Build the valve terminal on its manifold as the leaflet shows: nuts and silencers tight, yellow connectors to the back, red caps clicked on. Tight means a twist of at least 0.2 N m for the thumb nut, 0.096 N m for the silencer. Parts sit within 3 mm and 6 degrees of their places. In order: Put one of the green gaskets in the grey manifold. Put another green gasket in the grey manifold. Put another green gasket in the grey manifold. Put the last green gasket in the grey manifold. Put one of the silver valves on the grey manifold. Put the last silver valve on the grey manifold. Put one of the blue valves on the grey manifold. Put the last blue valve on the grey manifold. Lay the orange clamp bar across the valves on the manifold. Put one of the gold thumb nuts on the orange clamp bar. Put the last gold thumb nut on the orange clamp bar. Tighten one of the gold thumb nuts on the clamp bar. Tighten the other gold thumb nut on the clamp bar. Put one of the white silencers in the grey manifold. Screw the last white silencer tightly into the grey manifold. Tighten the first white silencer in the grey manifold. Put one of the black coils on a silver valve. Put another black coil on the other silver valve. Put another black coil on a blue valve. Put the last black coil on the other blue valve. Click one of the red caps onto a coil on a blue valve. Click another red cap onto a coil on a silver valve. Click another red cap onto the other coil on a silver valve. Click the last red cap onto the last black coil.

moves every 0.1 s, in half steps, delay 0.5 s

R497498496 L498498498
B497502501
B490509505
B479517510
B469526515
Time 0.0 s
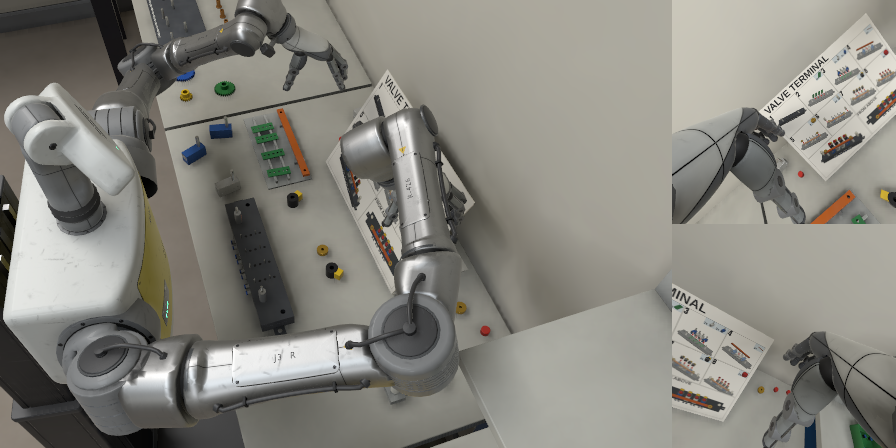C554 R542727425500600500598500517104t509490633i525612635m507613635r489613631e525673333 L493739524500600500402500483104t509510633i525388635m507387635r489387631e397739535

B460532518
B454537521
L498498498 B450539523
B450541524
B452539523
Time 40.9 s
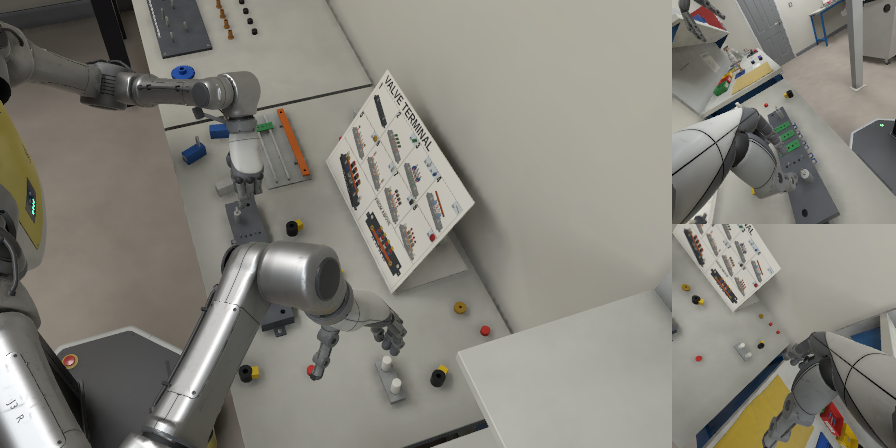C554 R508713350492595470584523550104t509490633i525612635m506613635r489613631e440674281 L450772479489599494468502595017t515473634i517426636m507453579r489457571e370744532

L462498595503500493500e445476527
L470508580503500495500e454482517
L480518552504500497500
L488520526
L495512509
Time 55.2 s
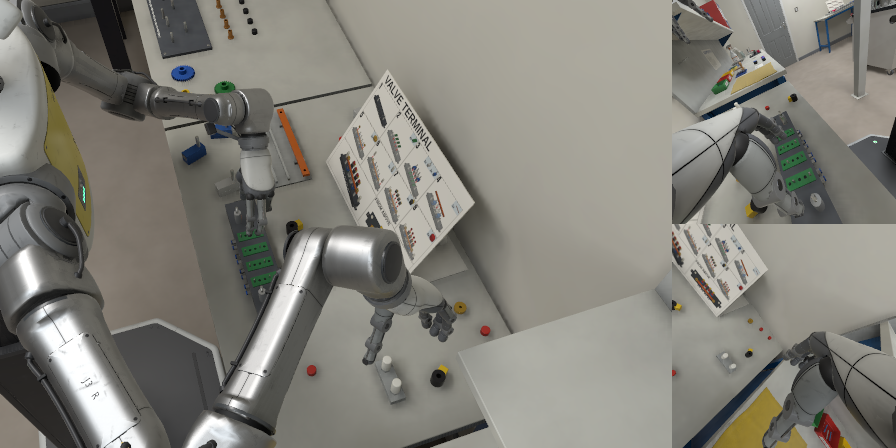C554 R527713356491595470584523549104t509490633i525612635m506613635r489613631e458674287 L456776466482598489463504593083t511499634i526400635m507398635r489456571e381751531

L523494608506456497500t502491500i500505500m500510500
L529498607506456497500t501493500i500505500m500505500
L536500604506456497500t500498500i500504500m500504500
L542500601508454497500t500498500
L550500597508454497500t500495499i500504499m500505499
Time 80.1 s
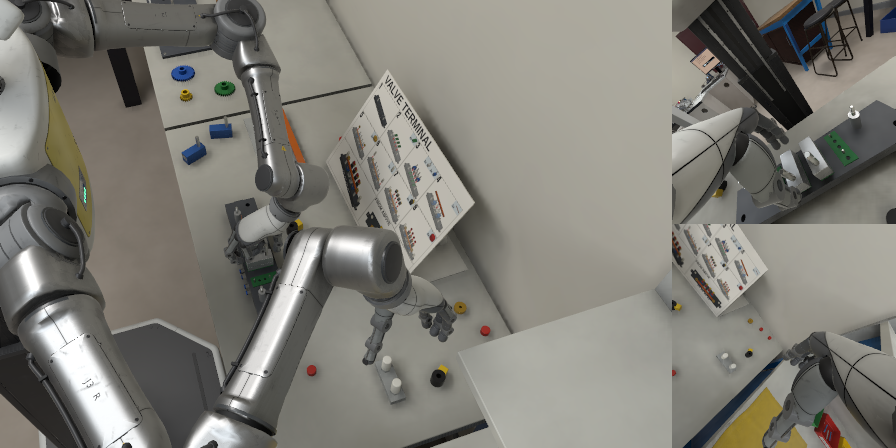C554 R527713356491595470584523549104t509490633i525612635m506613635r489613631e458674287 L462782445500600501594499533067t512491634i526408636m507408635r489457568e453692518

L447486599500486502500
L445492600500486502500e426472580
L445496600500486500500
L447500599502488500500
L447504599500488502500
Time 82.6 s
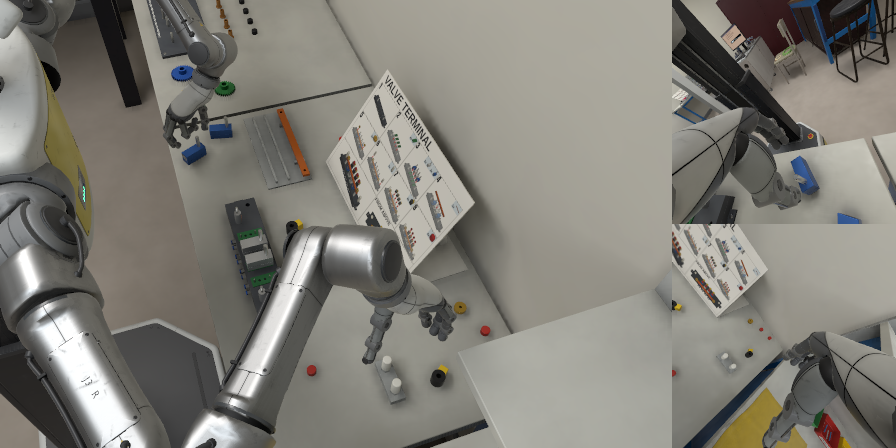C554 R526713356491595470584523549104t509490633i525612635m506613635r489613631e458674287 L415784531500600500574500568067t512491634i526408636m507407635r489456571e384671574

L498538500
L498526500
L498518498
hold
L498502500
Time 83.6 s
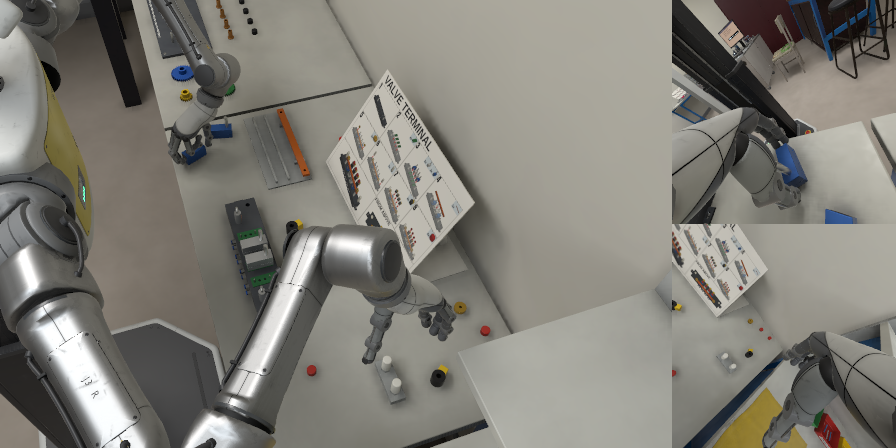C554 R526713356491595470584523549104t509490633i525612635m506613635r489613631e458674287 L415798531500600500574500568067t512491634i526408636m507407635r489456571e389680572

Lt501496500i500505500m500505500
Lt501496500i500505500m500505500
Lt500501500i500501500m499500500
Lt500494500i499502500m500502500
Lt501487499i499505500m500505499r500500497
Lt501481498i499508499m500508498
Lt501483498r500500497
L498496498t501482497i499510498m500510498r500500497
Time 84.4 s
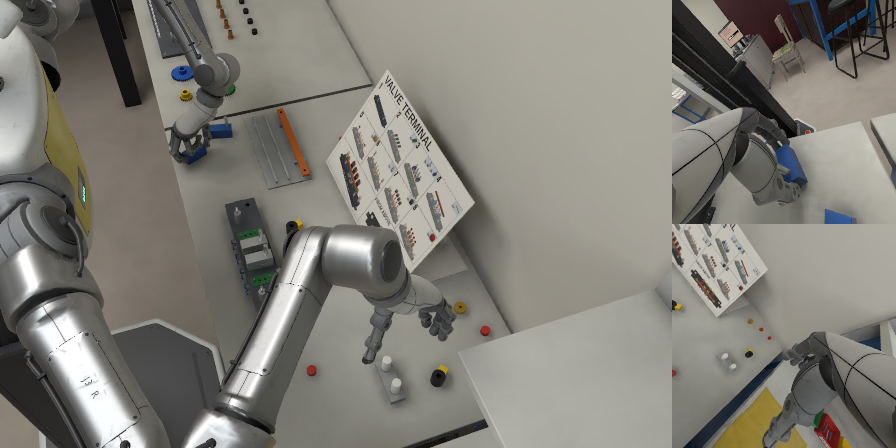C554 R526713356491595470584523549104t509490633i525612635m506613635r489613631e458674287 L415798530500600500574499568056t513486634i526414636m507414635r489456571e389680572

L498492498t501482497r500500497
L498488500t501482497r500499497
L498488500t501482497r500499497
L498490498t501482497r500499497
Lt501482497r500499497
Lt501481497
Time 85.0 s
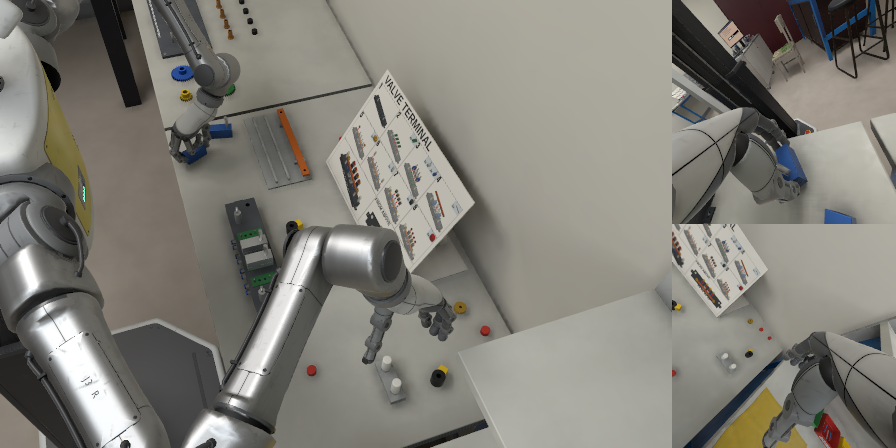C554 R526713356491595470584523549104t509490633i525612635m506613635r489613631e458674287 L415798530500600500574499568053t513484634i526414635m507414635r489456567e389680572

Lt501481497i500509499r500499498
Lt501481497r500499499
Lt500482497
Lt500482497
Lt500481497
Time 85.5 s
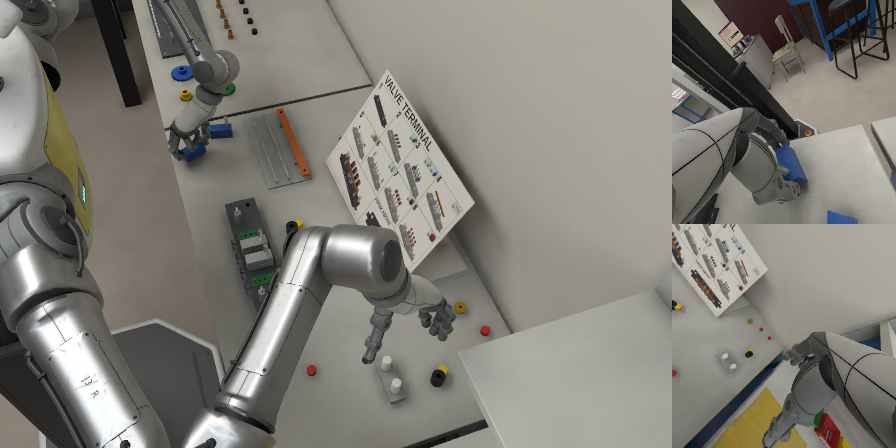C554 R526713356491595470584523549104t509490633i525612635m506613635r489613631e458674287 L415796530500600500574499568053t513484634i525415635m507415635r489454561e388679573

L500498498t500481497
Lt500481497
Lt501481497
L498498500t501481497
L498496500t501481497
L499484496t501481497
L504470487t501481497
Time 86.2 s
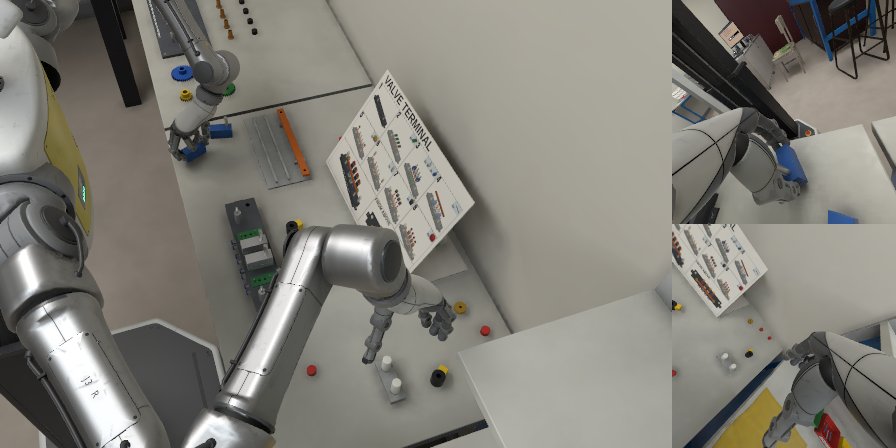C554 R526713356491595470584523549104t509490633i525612635m506613635r489613631e458674287 L415796530500600500574499568053t513484634i526415635m507415635r489453560e388679573

L515452465500504500500t501481497
L526442443498508500500t501481497
L537440425498510500500t501481497e547482489
L542446417500510500500t501481497e562488482
L543452410500510500500t501481497e569496477
L543456410498510500500t501481497e574502470
L542460408498510500500t501481497
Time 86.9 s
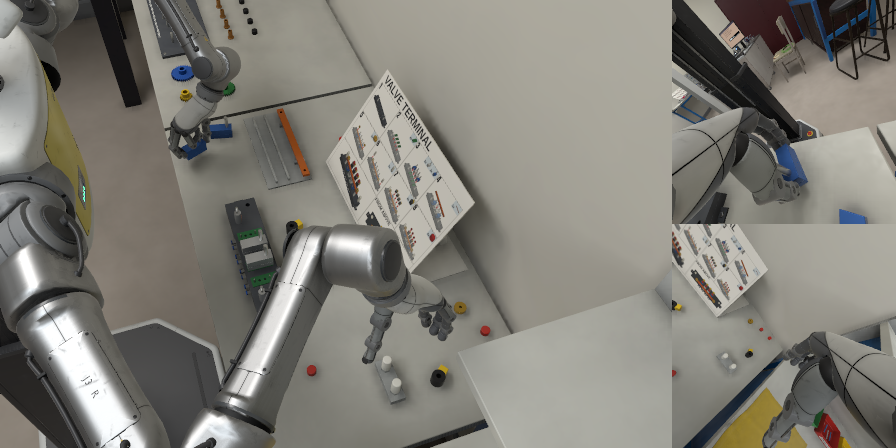C554 R526713356491595470584523549104t509490633i525612635m506613635r489613631e458674287 L417790527501600500574499567053t513484634i526415635m507415635r489453560e388676573

L544464408498512498500t501481497
L544468406500512498500t501481497
L546470406500512498500t501481497e587506446
L546474406498512500500t501481497e587508438
L546476406498512500500t501481497e583508434
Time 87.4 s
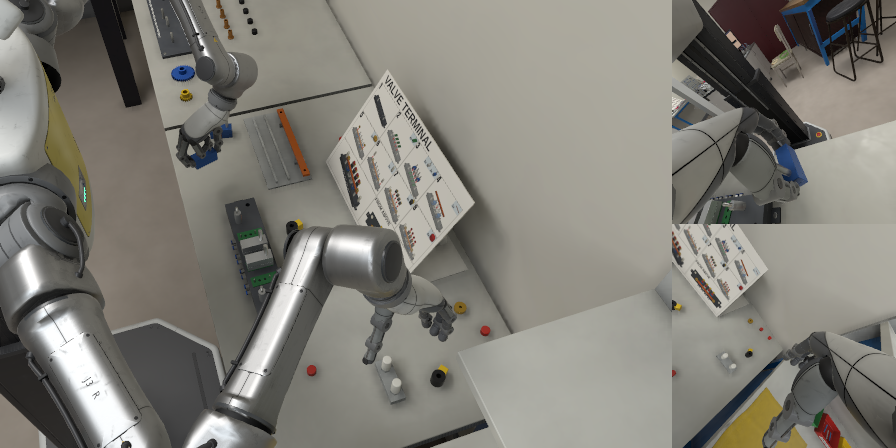C554 R527713356491595470584523549104t509490633i525612635m506613635r489613631e458674287 L429776504501600500581500559053t513484634i526415635m507415635r489453560e408674566

L546480406498510498500t501481497e578510429
L546484404498512498500t501481497e575514423
L546488404498512498500t501481497e570514420
L546494404498512498500t501481497e566516415
L546502406498512498500t501481497e560522408
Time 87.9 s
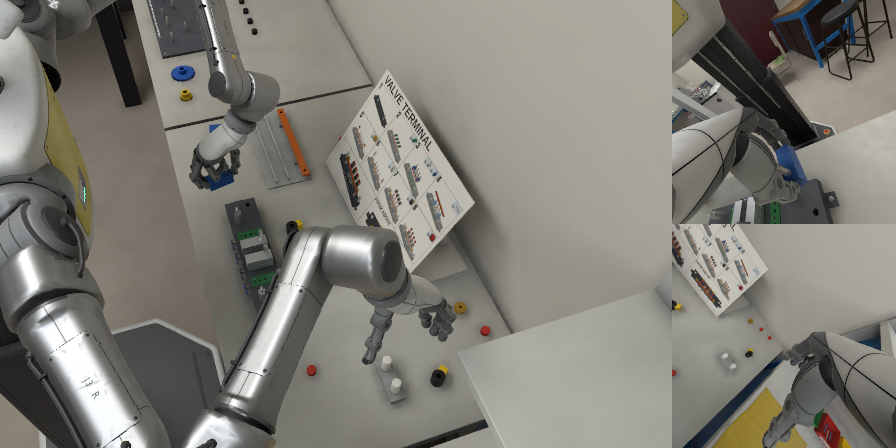C554 R527713356491595470584523549104t509490633i525612635m506613635r489613631e458674287 L442768479501600500587500550053t513484634i526415635m507415635r489453560e430676552

L546510406500512498500t501481497e554526405
L543528410500510498500t501481497e545538402
L538544419498510498500t501481497e536542405
L526562443498508498500t501481497
L515572467t501481497
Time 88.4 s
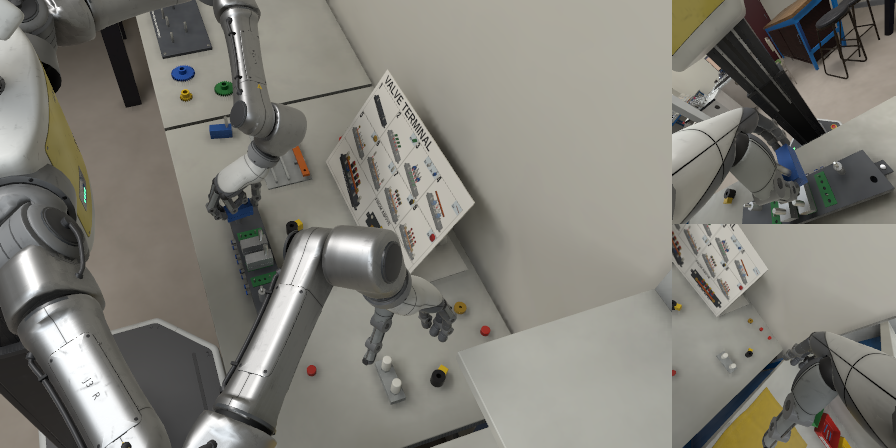C554 R527713356491595470584523549104t509490633i525612635m506613635r489613631e458674287 L456766454501600499592500540053t513484634i526415635m507415635r489453560e448680530

L504564489t501481497
L500546500499500496500t501481497
L497528505t501481497
L496514503t501481497
L498506502t501481497
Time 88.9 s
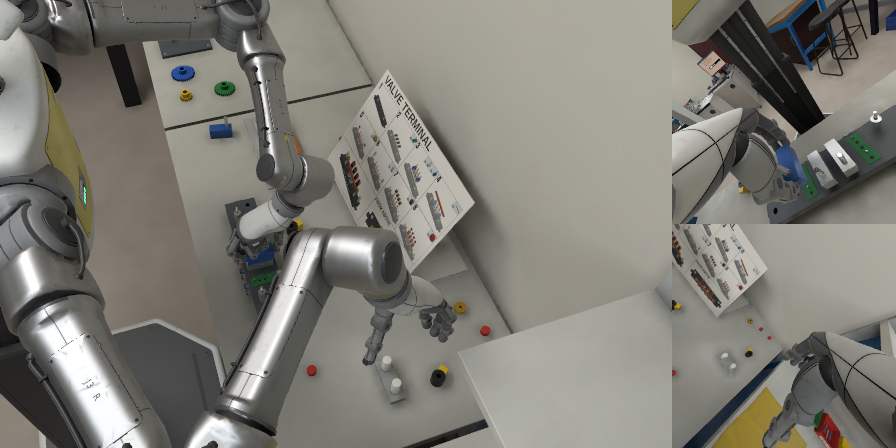C554 R527713355491595470584523549104t509490633i525612635m506613635r489613631e458674287 L465775435500600498595500532053t513484634i526415635m507415635r489453560e456688511

L498504502t501481497
Lt501481497
Lt501481497
Lt501481497
Lt501481497
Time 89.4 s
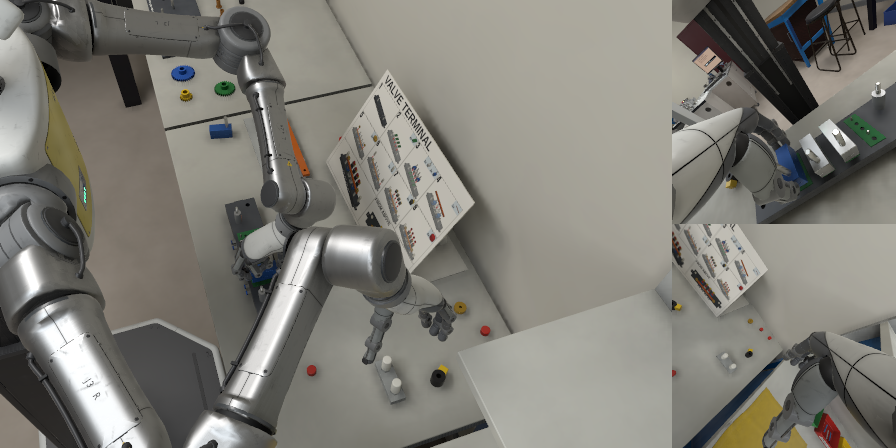C554 R527713356491595470584523549104t509490633i525612635m506613635r489613631e458674287 L466786433502600498595499532053t513484634i526415635m507415635r489453560e456696507

Lt501481497
Lt501481497
Lt501481497
L496496503t501481497
Lt501481497
Lt501481497
Lt501481497
Lt501481497
Lt501481497
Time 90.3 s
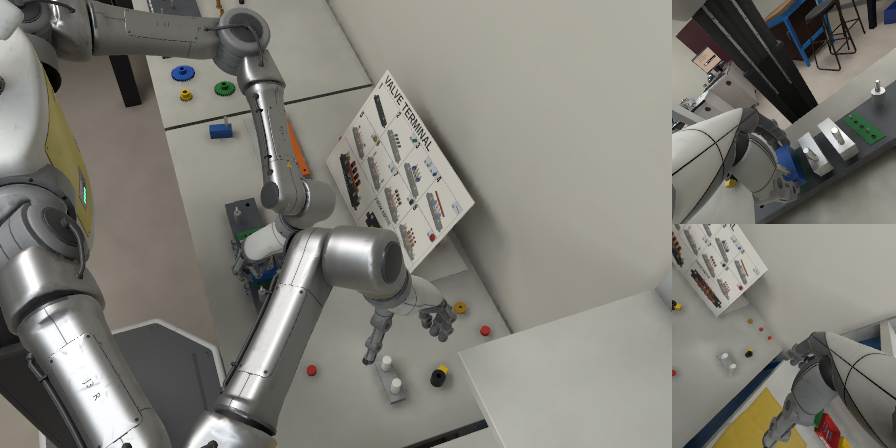C554 R527713356491595470584523549104t509490633i525612635m506613635r489613631e458674287 L466787433502600498595499532053t513484634i526415635m507415635r489453560e456697507

L496500501t501481497
L496502501t501481497
L496502501t501481497
L498504502t501481497
L498508502t501481497
L496508501t501481497
L496508501500500498500t501481497
Lt501481497
Lt501481497
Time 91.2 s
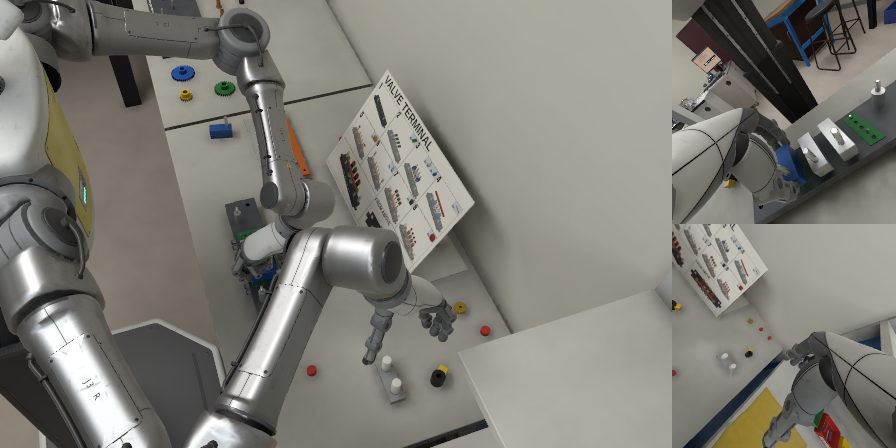C554 R527713356491595470584523549104t509490633i525612635m506613635r489613631e458674287 L466787433502600498595499532053t513484634i526415635m507415635r489453560e455697507

L498498502t501481497
Lt501481497
Lt501481497
Lt500491499i499504500m500505499
Lt500499500i500501500m500501500
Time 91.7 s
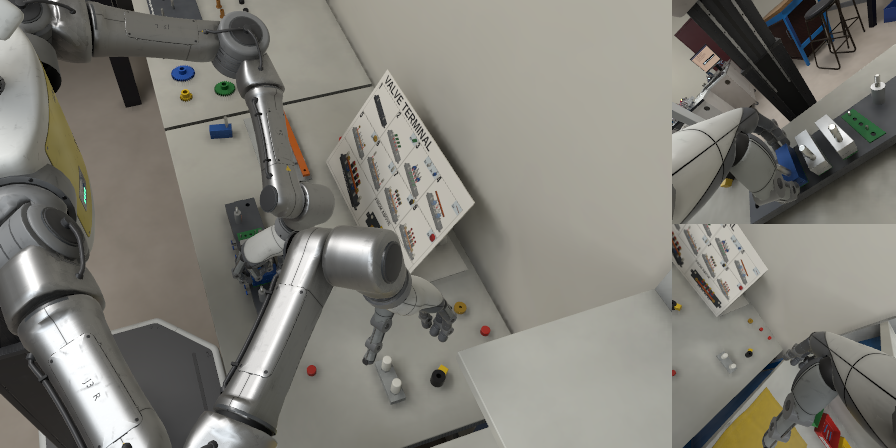C554 R527713356491595470584523549104t509490633i525612635m506613635r489613631e458674287 L466790433503600498595498532053t513484634i526415635m507415635r489453560e455698507

L498496500t500501500i500499500m500499500
hold
Lt500501500i500499500m500499500
Li500499500m500499500
L496494503t499505500i500495500m500495500e504490497
L496486503i500495500r500502505e506488497
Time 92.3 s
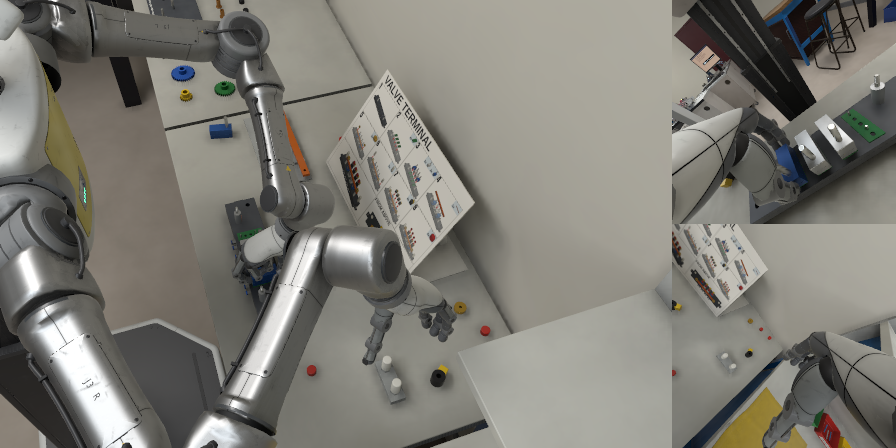C554 R527713356491595470584523549104t509490633i525612635m506613635r489613631e458674287 L466790433503600498595498532056t513485634i526414635m507413635r489453560e455698507

L494478511r500503507
L490470526i499499500m499499500r500502508
L484466555500502500500r500501506
L475468585500504502500
L470474604500506502500r500500502e472464581
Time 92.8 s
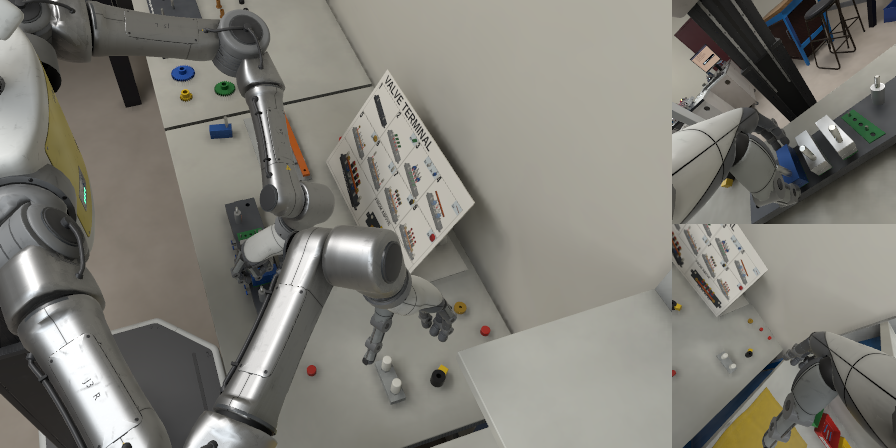C554 R527713356491595470584523549104t509490633i525612635m506613635r489613631e458674287 L466789433503600498595498532063t512489634i526410635m508410635r489454560e455697507

L467478610502506502500
L467482610502506502500
L465486611502506502500
L465490613500506502500e451472574
L465490615500506502500e448468571
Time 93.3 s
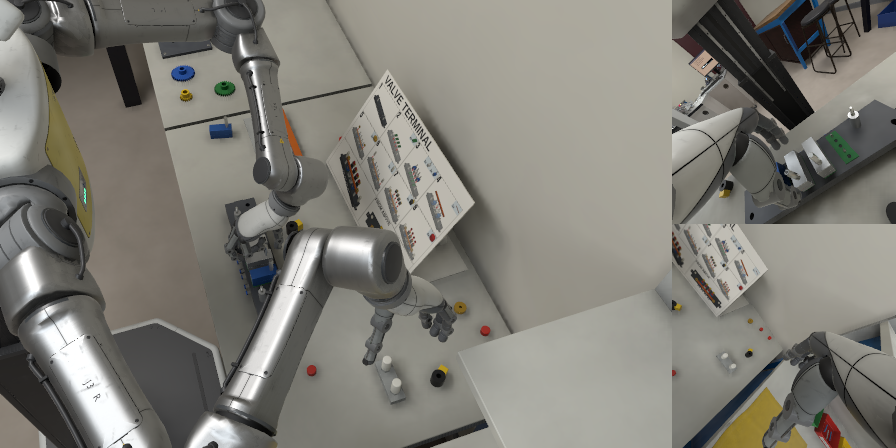C554 R527713356491595470584523549104t509490633i525612635m506613635r489613631e458674287 L462781449503600498595498530067t512491634i525408635m507408635r489457571e451689523

L467492612502506502500e445474565
L465494613502506502500e443474562
L465496613502506502500
L467496612502506502500
L467498614502506502500
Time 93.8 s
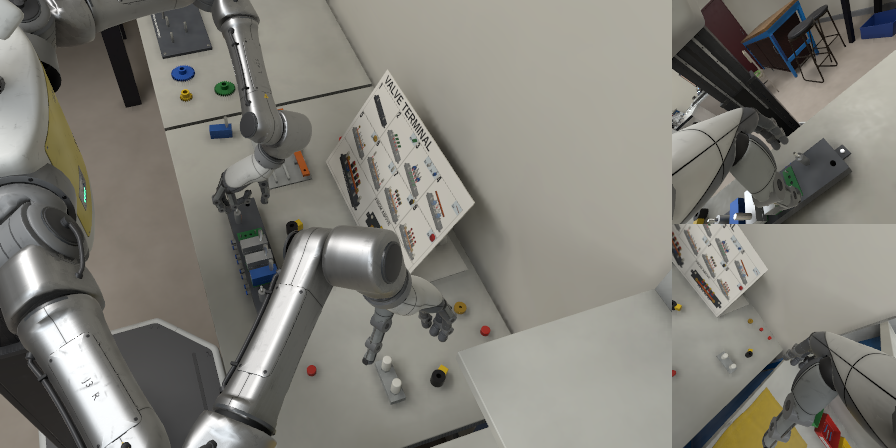C554 R527713356491595470584523549104t509490633i525612635m506613635r489613631e458674287 L453777478502600498597498525067t512491634i525408635m507408635r489456571e438681544

L467500614502506502500e438478544
L465502613502506502500e445478535
L465502613502506502500
L467506612502508500500
L467510612502508500500
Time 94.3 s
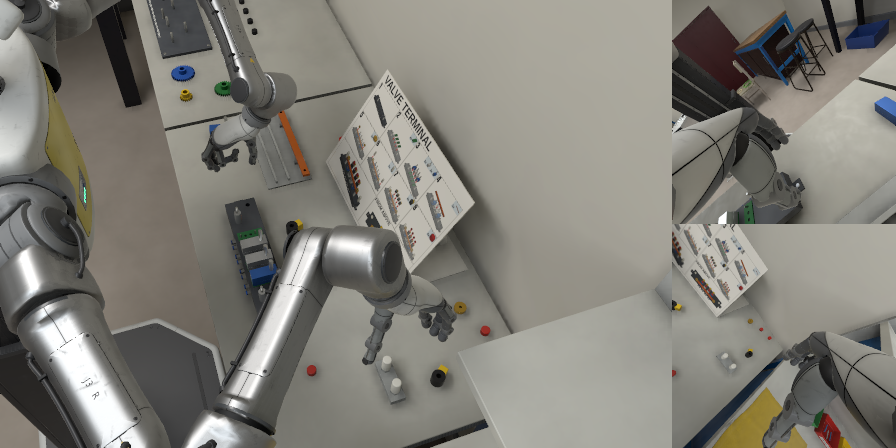C554 R527713356491595470584523549104t509490633i525612635m506613635r489613631e458674287 L444776507501600499598499519067t512491634i525408635m507408635r489456571e421675559

L468516604
L472520591502504502500e470500513
L480522566e488504504
L489524536502502500500
L496518513
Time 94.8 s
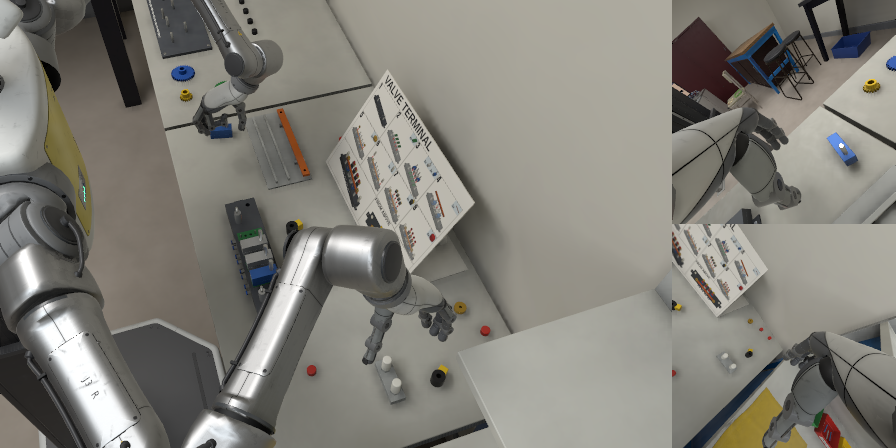C554 R526713356491595470584523549104t509490633i525612635m506613635r489613631e458674287 L435778536501600499599499513067t512491634i525408635m507408635r489456571e404670568

L498508502
hold
hold
hold
hold
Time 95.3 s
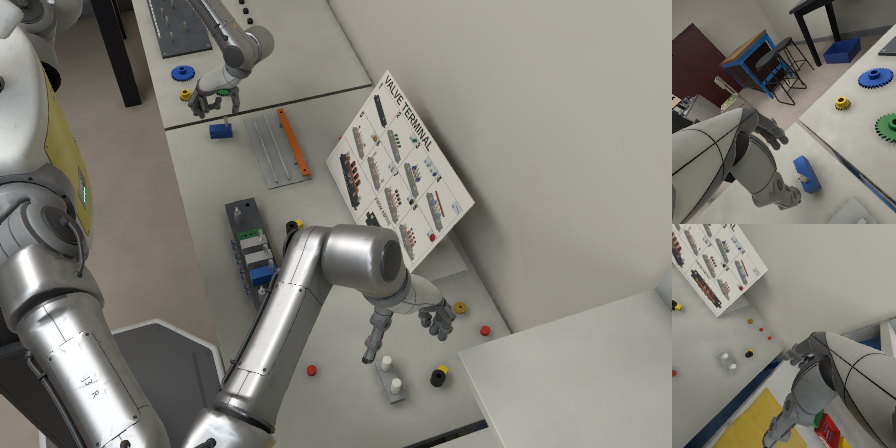C554 R526713356491595470584523549104t509490633i525612635m506613635r489613631e458674287 L431783551500600499599500511067t512491634i525408635m507408635r489456571e399671570

hold
L500500498
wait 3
L496508499500502500500
L494522499
L494538499
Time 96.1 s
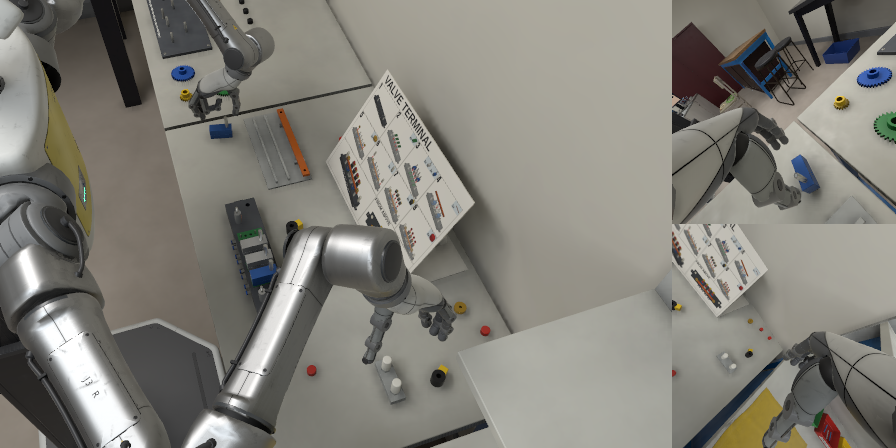C554 R526713356491595470584523549104t509490633i525612635m506613635r489613631e458674287 L431784550500600500599500511067t512491634i525408635m507408635r489456571e400672570

L496548501
L498548500
L498540500
L498526498
L498516498
L498508500
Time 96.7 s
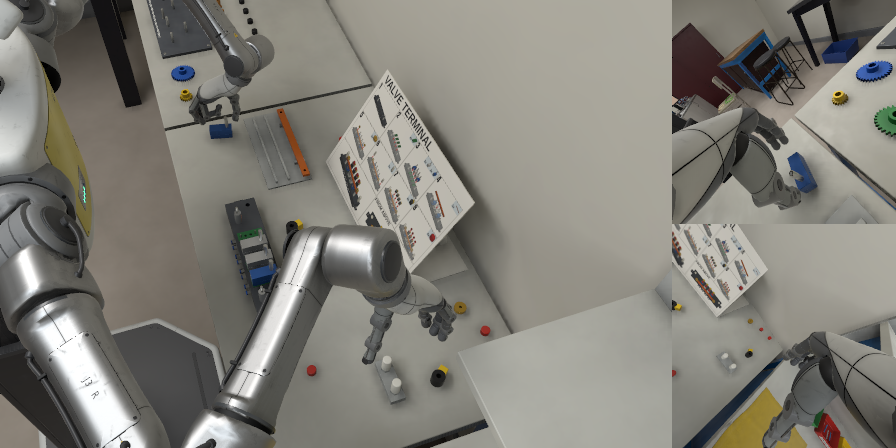C554 R526713356491595470584523549104t509490633i525612635m506613635r489613631e458674287 L431791550500600500599500510067t512491634i525408635m507408635r489456571e401677569

L498502500
hold
hold
Lt501497500i500504500m500504500
Lt501495500i500505500m500505500
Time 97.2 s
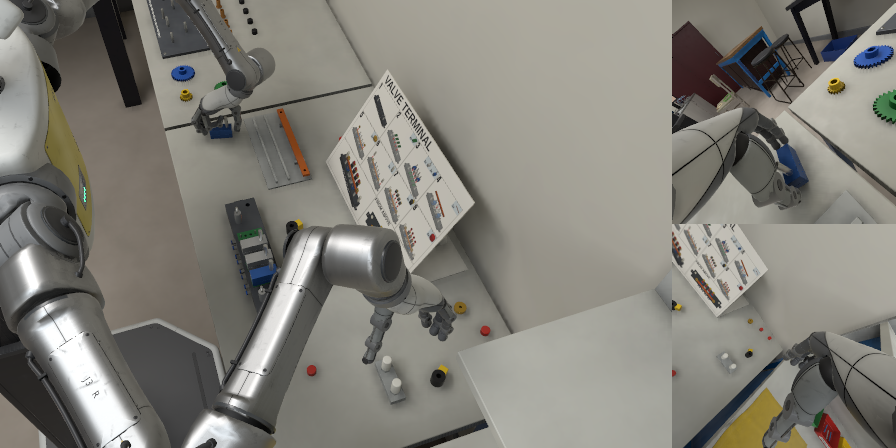C554 R526713356491595470584523549104t509490633i525612635m506613635r489613631e458674287 L431798550500600500599500510067t512491634i525408635m507408635r489456571e403682568

Li500505500m500505500
Lt501496500i500505500m500505500
Lt501496500i500505500m500505500
Lt500501500i501500500m500501500
Lt500493499i500502499m500502499r500500499
Lt501486499i499505500m500505499r500500497
Lt501482498i499508499m500508498
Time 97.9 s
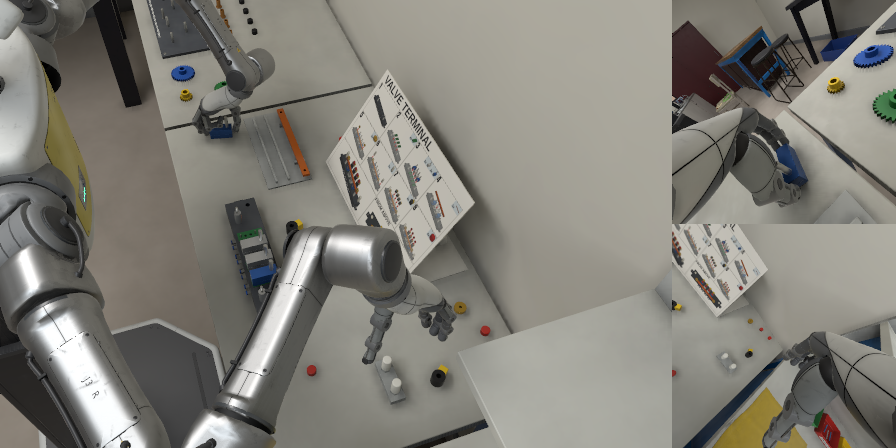C554 R526713356491595470584523549104t509490633i525612635m506613635r489613631e458674287 L431798550500600500599500510057t512487634i525413635m506413635r489456571e403682568

Lt501483498r500500497
L498496500t501482498i499510499m500510498r500500497
L498492500t501482497r500500497
L498488500t501482497r500499497
L498486498t501482497r500499497
L498490498t501482497r500499497
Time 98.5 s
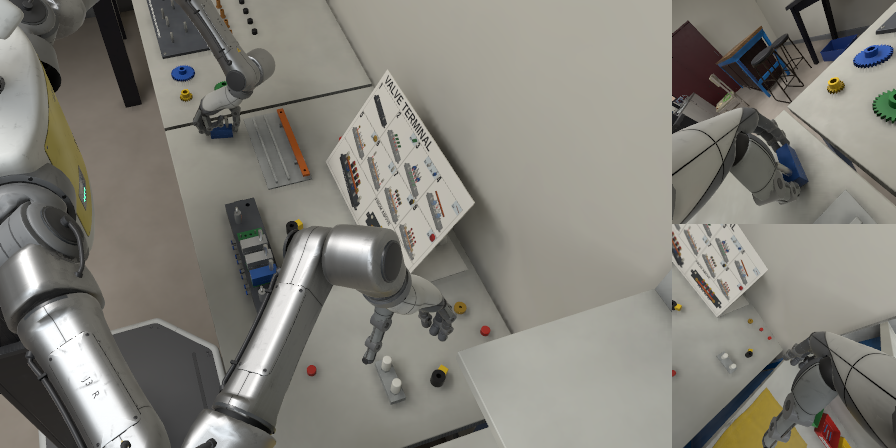C554 R527713356491595470584523549104t509490633i525612635m506613635r489613631e458674287 L431798550500600500599500510053t513484634i526415635m507415635r489456568e403682568

L498494500t501482497r500499497
Lt501482497
Lt501482497r500499499
Lt501482498r500499499
L499490496t501482498
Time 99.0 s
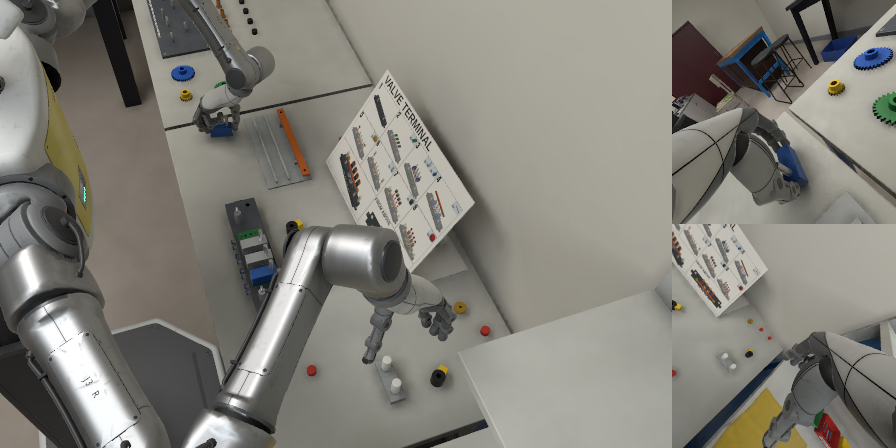C554 R526713356491595470584523549104t509490633i525612635m506613635r489613631e458674287 L430796550500600500599500510053t513484634i526415635m507415635r489455563e402681568

L499476492t501482498
L505460477502498500500t501481497e508476499
L511446452502496500500t501481497e515472496
L519440428500496500500t501481497e523470492
L523444413500494500500t501481497e532480487
L526452405500492500500t501482497e542486481
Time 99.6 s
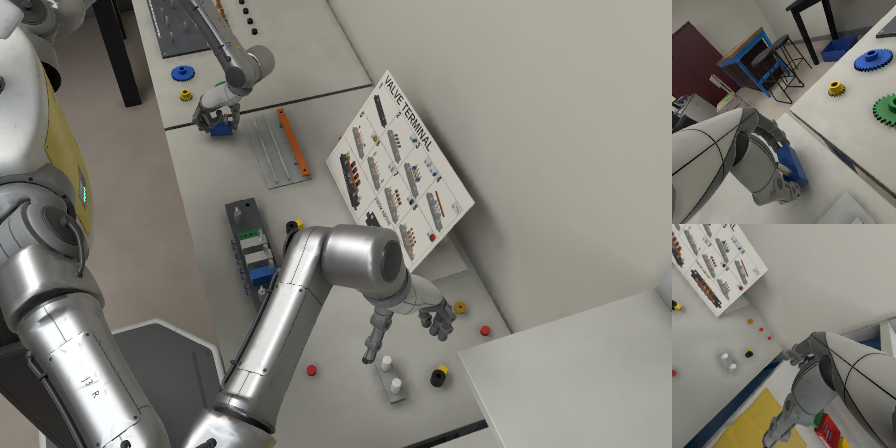C554 R527713356491595470584523549104t509490633i525612635m506613635r489613631e458674287 L431795550500600500599500510053t513485634i525416635m507415635r489454560e402679568

L525460401500494500500t501482497
L525464401500494500500t501482497
L525468399500492500500t501482497
L527472399498492498500t501482497e557504465
L526476397498492498500t501482497e562506458
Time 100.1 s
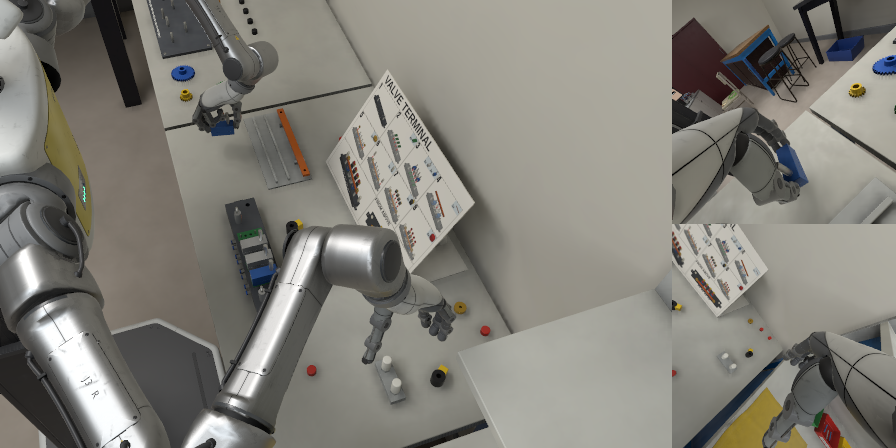C554 R526713356491595470584523549104t509490633i525612635m506613635r489613631e458674287 L435781534501600501599499514053t513485634i525416635m507415635r489454560e408672566

L528480396500492500500t501482497e566506453
L528484394500494500500t501482498
L526490395500494500500t501482498
L526496397500492498500t501482498
L527506399498492498500t501481497e559524436
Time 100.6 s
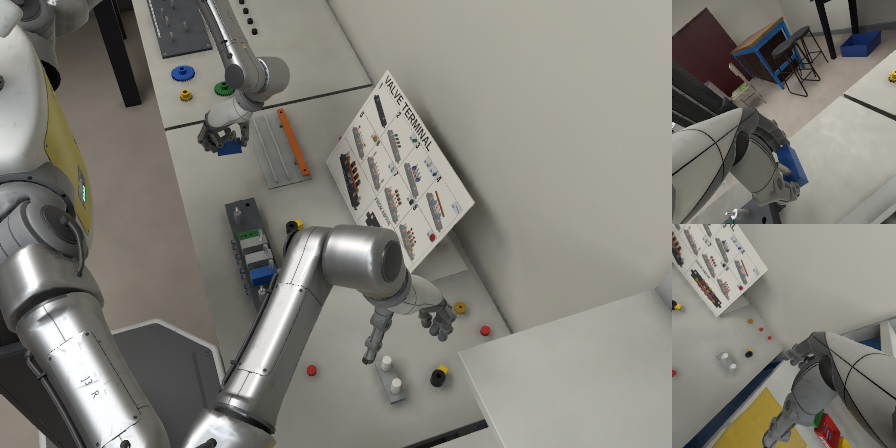C554 R526713356491595470584523549104t509490633i525612635m506613635r489613631e458674287 L443773508501600502598498520053t513485634i525416635m507415635r489454560e422673559

L525518399498492498500t501481497e558528430
L523534411500494498500t501481497
L517552430500496498500t501482497
L509558456t501482497
L503550481498498498500t501482497
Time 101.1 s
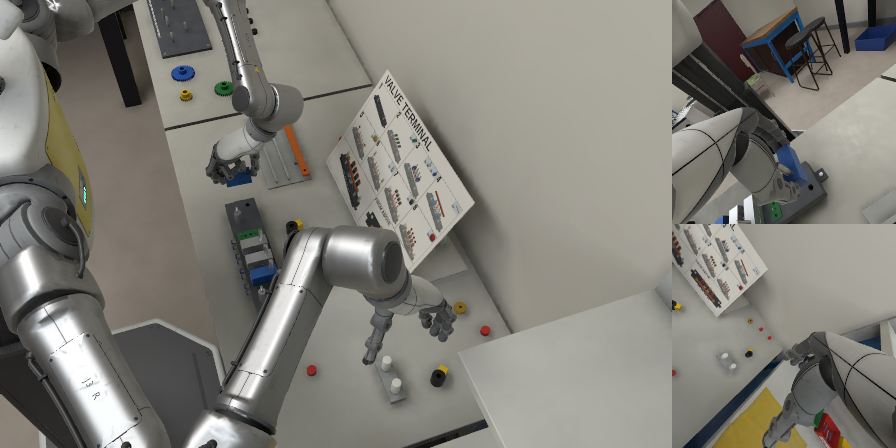C554 R527713356491595470584523549104t509490633i525612635m506613635r489613631e458674287 L450771484501600504597498526053t513485634i525416635m507416635r489454560e435676547

L500534498t501482497
L498520502t501482497
L496510503t501482497
L496506501t501482498
Lt501482498
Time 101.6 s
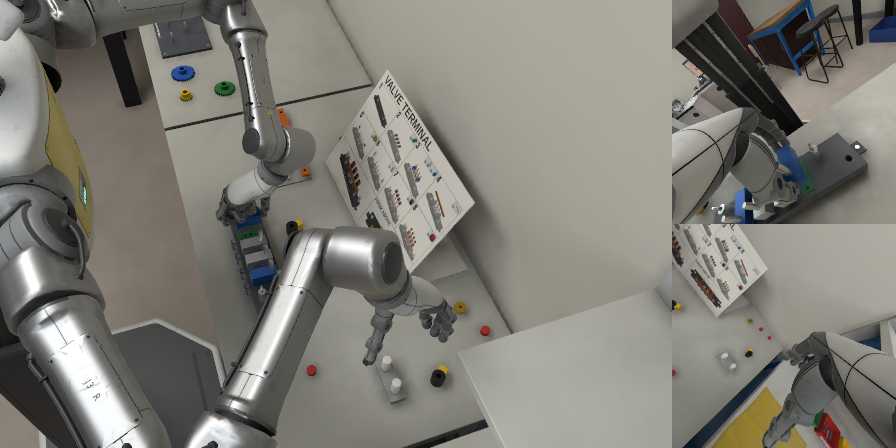C554 R527713356491595470584523549104t509490633i525612635m506613635r489613631e458674287 L456782463501600504595498530053t513485634i525416635m507416635r489454560e447688531

L498500502t501482498
Lt501481497
Lt501481497
Lt501481497
Lt501481497
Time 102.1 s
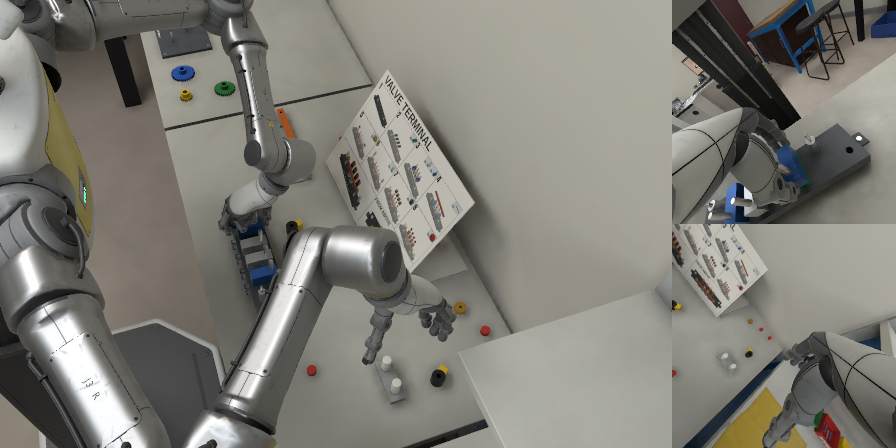C554 R527713356491595470584523549104t509490633i525612635m506613635r489613631e458674287 L456787462501600503595498531053t513485634i525416635m507416635r489454560e446691530

Lt501482497
L496498503t501482497
Lt501482497
Lt501482497
Lt501482497
Lt500482497
Lt500482498
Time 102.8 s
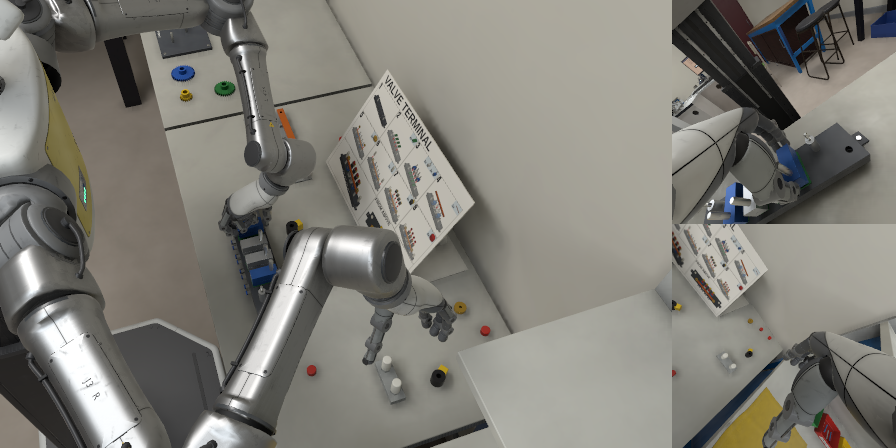C554 R527713356491595470584523549104t509490633i525612635m506613635r489613631e458674287 L457787463501600503595498531053t513485634i525416635m507416635r489454560e446691530

L496498501498500502500t500482498i500509499
L496500501497500505500t500481498
Lt501481497
L498502502498500500500t501481497
L498506502t501481497
L498508500t501481497
L498508500t501482497
L496508503t501482497
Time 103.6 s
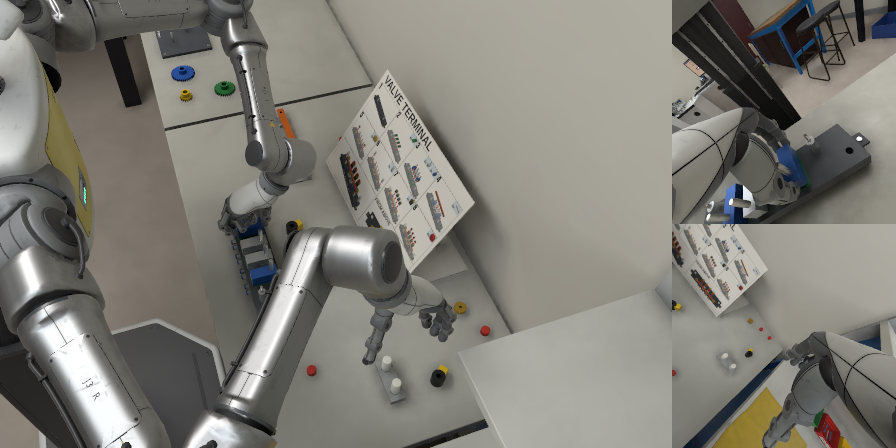C554 R527713356491595470584523549104t509490633i525612635m506613635r489613631e458674287 L456787463500600502595500531053t513485634i526416635m507416635r489454560e446691531

L496504503t501482497
Lt501481497
Lt501481497
Lt501481498
Lt501486498i499507499m500507499
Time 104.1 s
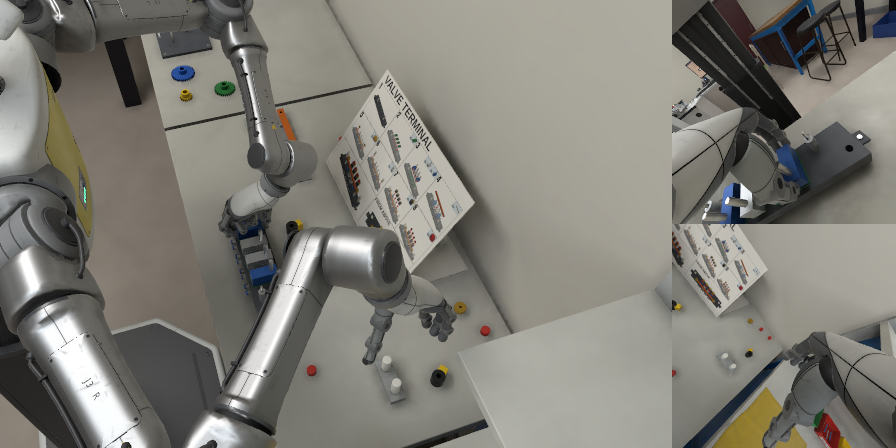C554 R527713356491595470584523549104t509490633i525612635m506613635r489613631e458674287 L456789463499600501595500531053t513485634i526416635m507415635r489454560e446693530

Lt500495500i500502500m500502500
Lt500501500i500499500m500499500
L498496500
Li500499500m500499500
Lt500501500i500499500m500499500
Lt500503500i500497500m500497500
L498492502t499506500i500494500m500494500r500501503e504490497
L496482503t499504500r500501506
